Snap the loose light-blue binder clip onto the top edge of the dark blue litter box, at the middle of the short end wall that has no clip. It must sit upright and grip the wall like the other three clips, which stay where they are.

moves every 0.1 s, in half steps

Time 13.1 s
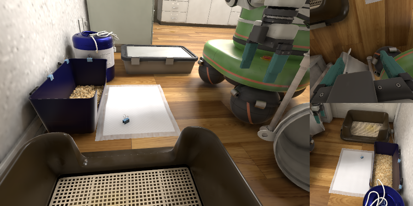C531 R575540362500600500486500599094e582486446

R500500500500500500460
R484504504499496502460
R462510510498490506460
R433516514498486508500
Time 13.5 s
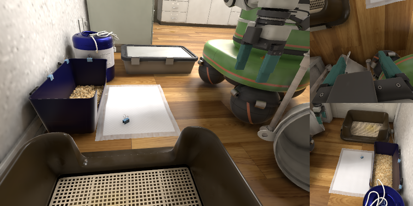C531 R569542364498600499482501598081e581487447

R413524521500484508463
R400530523500482508500
R397534525498482508500
R397536525498482508500
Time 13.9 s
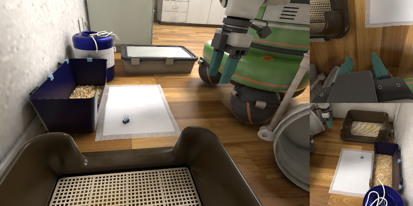C531 R548548368492600497469501595048e578488450

R397536525498482508500
R398538523497482510500
R400540523497482510500
R400542521498484508500
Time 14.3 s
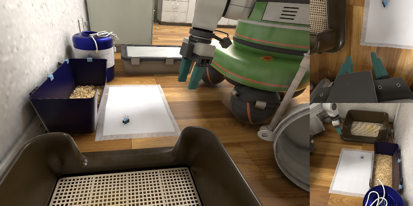C531 R527557373487599494457500590048e575489450

R400542521496484507500
R402544522496482507500
R404546522495482509500
R405550520495482509500
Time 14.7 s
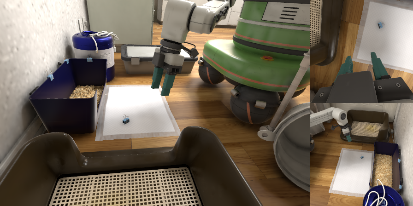C531 R506567377483598489446500584048e569490448

R407552521496482507500
R408554522496482507500
R411558520494482507500
R420558517494484507500
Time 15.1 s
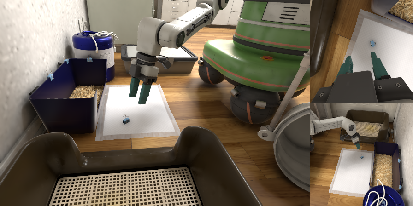C531 R487579381480597483435500576048e560492444

R433552514494484507500
R453542511496484507500
R469532506496488505500
R482520503
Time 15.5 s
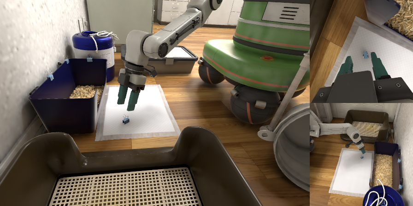C531 R478587383479595478428500569048e552493440

hold
hold
hold
R502500501500498500500
hold
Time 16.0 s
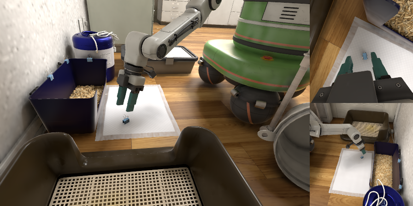C531 R478588383479595478428500569048e551493440

hold
R500500500
R500510500e500512500
R500524500e500526500
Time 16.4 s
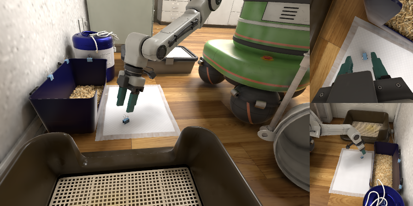C531 R478589383479595478427500569048e551493440

R500532500e500534500
R500526500e500530500
R500514500
hold
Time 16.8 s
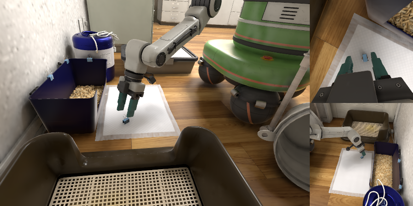C531 R478594383479595478427500569048e551499440

hold
hold
hold
R500514508500502500500
R499530516
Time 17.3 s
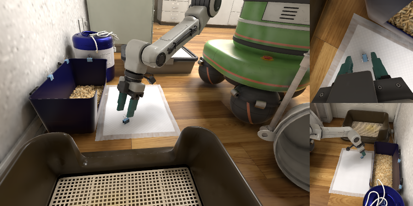C531 R477595384479595478428500569048e551499439

R499542516500504500500
R500544508500504500488
R499536502
R500524500
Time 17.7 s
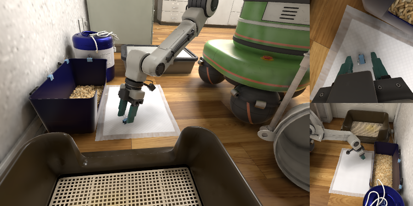C531 R477603386478595478429500571048e547499437

R500512500
R500504500
hold
R502500501500500500464
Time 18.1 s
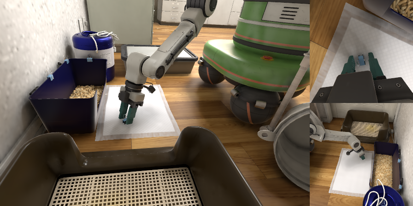C531 R477605386478595478429500571036e546499437

hold
hold
hold
hold
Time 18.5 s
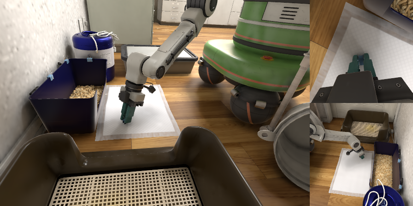C531 R477605386478595478429500571015e546499437

hold
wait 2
R498474499500506500500
R496448499500510500500
R491420495500518500500
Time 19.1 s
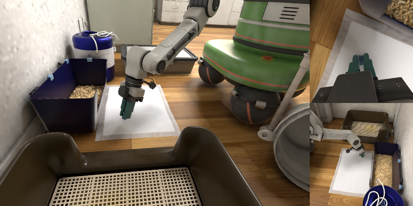C531 R477598386477595479433500574015e549499438

R486404492500524500500
R477394487500526500500
R470396481500526500500
R462402474500526500500
